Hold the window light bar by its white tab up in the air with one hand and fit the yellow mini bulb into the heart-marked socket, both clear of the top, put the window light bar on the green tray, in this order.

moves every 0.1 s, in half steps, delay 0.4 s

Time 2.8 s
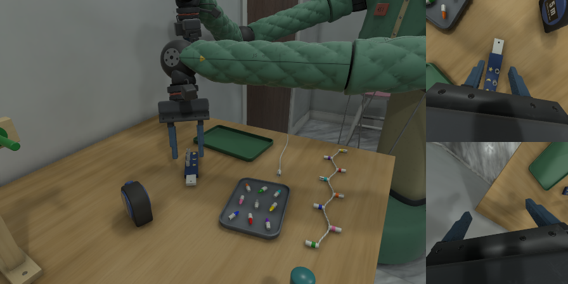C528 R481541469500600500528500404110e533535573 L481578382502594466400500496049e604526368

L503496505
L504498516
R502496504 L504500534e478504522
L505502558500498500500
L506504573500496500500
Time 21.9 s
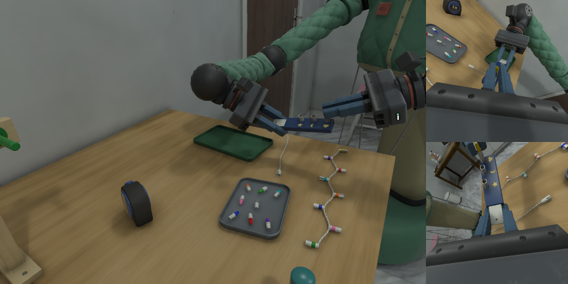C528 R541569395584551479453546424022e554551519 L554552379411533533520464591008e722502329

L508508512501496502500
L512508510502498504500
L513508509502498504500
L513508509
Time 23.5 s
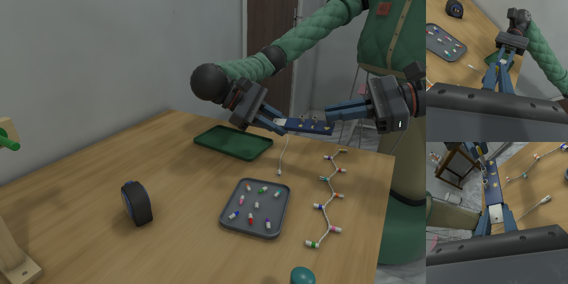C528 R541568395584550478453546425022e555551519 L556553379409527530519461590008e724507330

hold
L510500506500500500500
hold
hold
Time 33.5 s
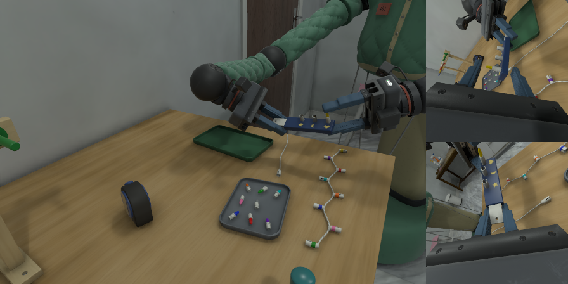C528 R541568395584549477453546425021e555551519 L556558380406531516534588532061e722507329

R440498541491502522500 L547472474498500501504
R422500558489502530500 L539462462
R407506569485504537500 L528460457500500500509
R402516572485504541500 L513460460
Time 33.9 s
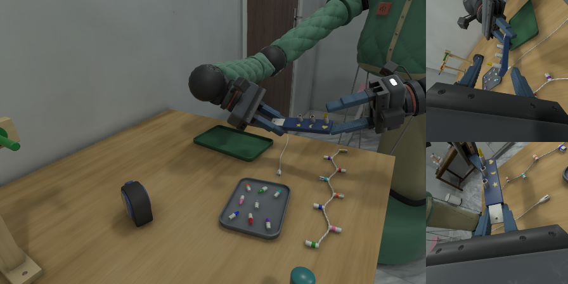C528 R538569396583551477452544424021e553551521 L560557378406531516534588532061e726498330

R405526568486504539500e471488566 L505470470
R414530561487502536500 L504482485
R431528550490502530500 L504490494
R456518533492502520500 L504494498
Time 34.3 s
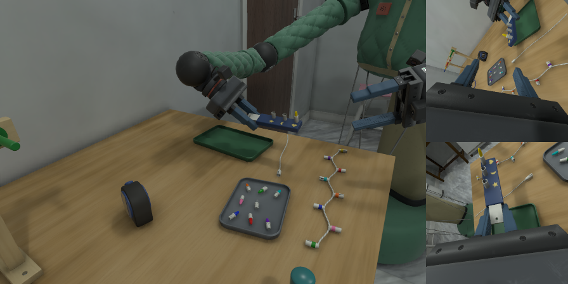C528 R520570409568566469442524422021e545549537 L567549370406531515534589532070e733484332

R479508520496500511500
hold
hold
hold
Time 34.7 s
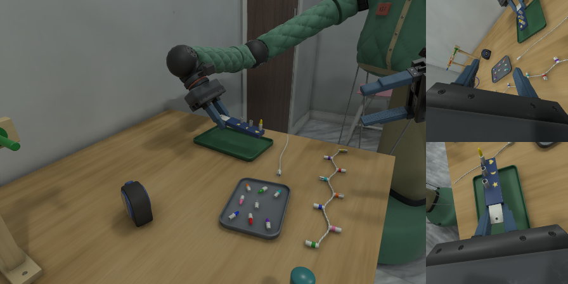C528 R503577420550578462437503422021e542549549 L567546367406531515534588532070e734483333

R502504504
R502510504
R503520501497502499500
R503524501
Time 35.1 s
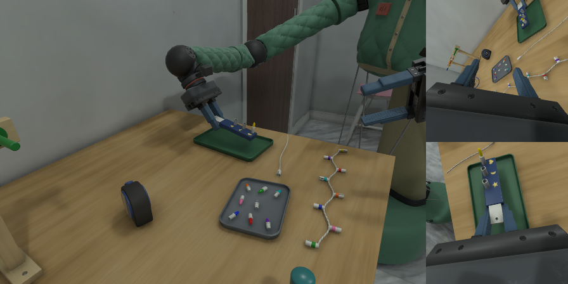C528 R501578422548579462437500422021e541549550 L567546367406531515534588532070e734483332

R503524501
R501516502
R501510502
R501502502500500500510
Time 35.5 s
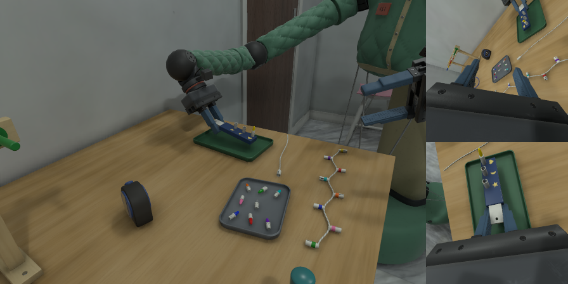C528 R501582422548579461437500423021e543551550 L567546367406531515534588532070e734483332

R504500503500500500504
R502498504
hold
hold
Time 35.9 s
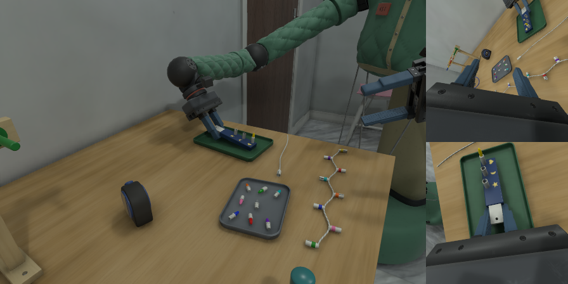C528 R501585421548578461437500423024e543552550 L567546367406531515534588532070e734483332

hold
R499494503500500500505
R496488506500500500513
R492468511
R488448513498500501514
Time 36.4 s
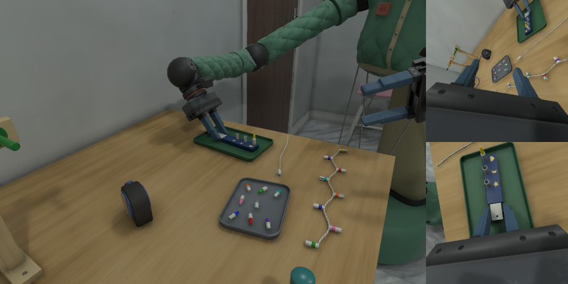C528 R501586422548579461437500423025e543553550 L567546367406531515534588532070e734483332

R491426509e487462491
R495410507500500500507e483452488
R498420505
R500438504
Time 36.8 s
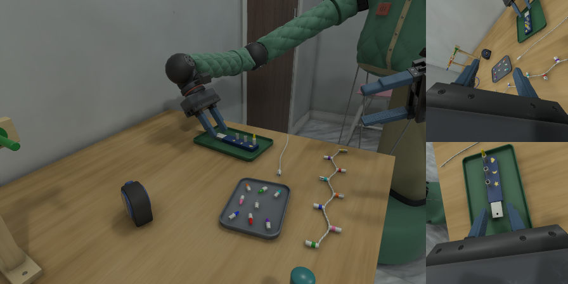C528 R500580423548579461437500423053e542550551 L567546367406531515534588532070e734483332

R502466504
hold
hold
hold
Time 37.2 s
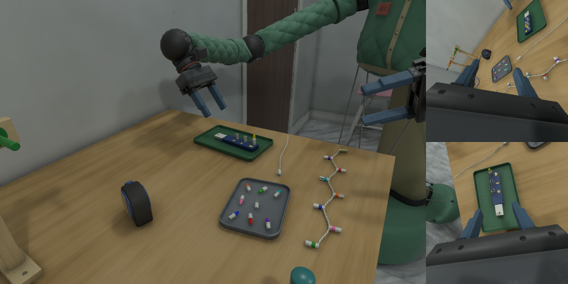C528 R499565424548579461437500423060e539543552 L567546367406531515534588532070e734483332

hold
hold
hold
hold
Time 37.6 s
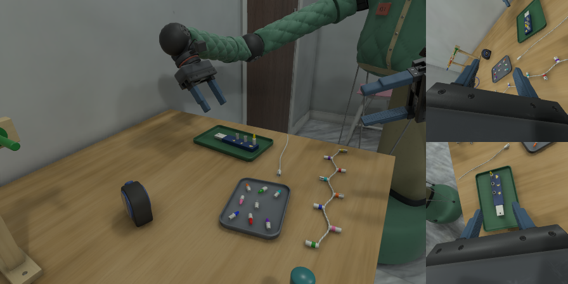C528 R498563424548579461437500423060e539542552 L567546367406531515534588532070e734483332

hold
hold
hold
hold
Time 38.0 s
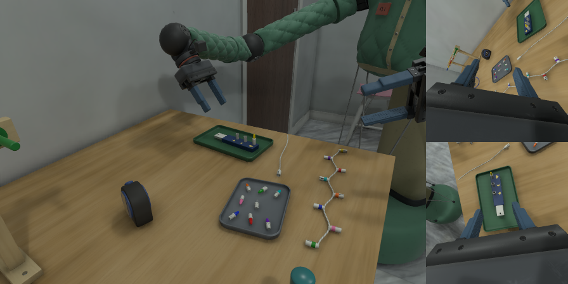C528 R499563424548579461437500423060e539542552 L567546367406531515534588532070e734483332

hold
hold
hold
hold
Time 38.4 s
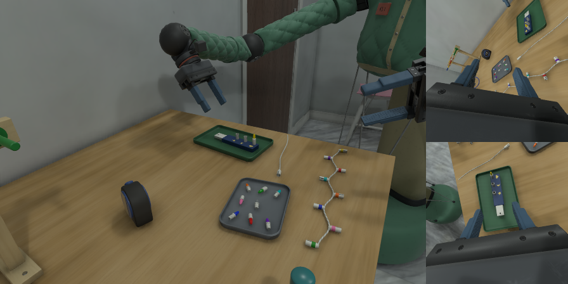C528 R499563424548579461437500423060e539542552 L567546367406531515534588532070e734483332

done
